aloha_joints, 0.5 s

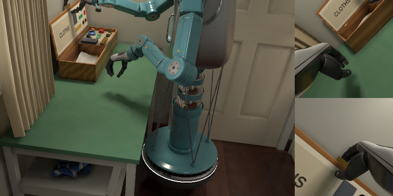R joints 49 15 -40 88 -21 -48 54, 707 -115 1010, 72 2 -69, 69 2 72, 36, tips 15 21 124, 21 72 126, 4 72 126. L joints 3 49 -39 135 -5 -67 57, 376 207 813, 17 -1 -99, -98 9 -17, 16, tips 15 -31 124, 21 -63 126, 4 -63 125. Torso joints 300. Base. Camera 94 1512 1493, 8 -85 -52, -99 -13 7
[0.055, 0.860, -0.680, 2.364, -0.094, -1.165, 0.999, 0.17, 0.015, -0.031, 0.124, 0.021, -0.063, 0.126, 0.004, -0.063, 0.125, 0.859, 0.254, -0.702, 1.530, -0.370, -0.836, 0.938, 0.37, 0.015, 0.021, 0.124, 0.021, 0.072, 0.126, 0.004, 0.072, 0.126, 0.300, 0.000, 0.000, 0.000]

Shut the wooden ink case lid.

[0.055, 0.860, -0.680, 2.364, -0.094, -1.165, 0.999, 0.17, 0.015, -0.031, 0.124, 0.021, -0.063, 0.126, 0.004, -0.063, 0.125, 0.834, 0.261, -0.702, 1.563, -0.372, -0.854, 0.933, 0.37, 0.015, 0.021, 0.124, 0.021, 0.073, 0.126, 0.004, 0.071, 0.126, 0.300, 0.000, 0.000, 0.000]
